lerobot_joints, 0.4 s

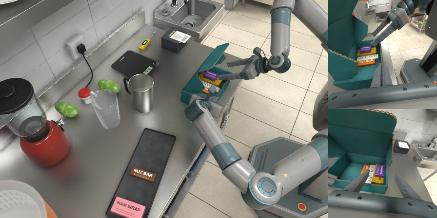R joints 124 4 -107 123 -114 92 127, 580 37 98, 81 -10 -57, -12 -99 0, 95. L joints 91 60 -83 97 -40 71 -65, 574 209 73, -10 -82 -57, -99 12 -1, 3. Torso joints 547. Base. Camera 459 981 968, 27 -55 -79, -91 -42 -1
{"right_j1.pos": 124.1, "right_j2.pos": 3.6, "right_j3.pos": -106.7, "right_j4.pos": 122.7, "right_j5.pos": -114.1, "right_j6.pos": 91.9, "right_j7.pos": 126.8, "right_grip.pos": 74, "left_j1.pos": 91.3, "left_j2.pos": 60.1, "left_j3.pos": -82.6, "left_j4.pos": 97.2, "left_j5.pos": -39.7, "left_j6.pos": 70.7, "left_j7.pos": -65.1, "left_grip.pos": 2, "t1.pos": 547.0, "forward.pos": 0.0, "left.pos": 0.0, "turn_left.pos": 0.0}

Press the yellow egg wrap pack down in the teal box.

{"right_j1.pos": 121.8, "right_j2.pos": 6.2, "right_j3.pos": -110.0, "right_j4.pos": 120.9, "right_j5.pos": -117.5, "right_j6.pos": 87.9, "right_j7.pos": 123.8, "right_grip.pos": 74, "left_j1.pos": 91.5, "left_j2.pos": 60.3, "left_j3.pos": -82.7, "left_j4.pos": 97.4, "left_j5.pos": -40.0, "left_j6.pos": 70.8, "left_j7.pos": -64.9, "left_grip.pos": 3, "t1.pos": 545.4, "forward.pos": -0.1, "left.pos": 0.0, "turn_left.pos": 0.0}
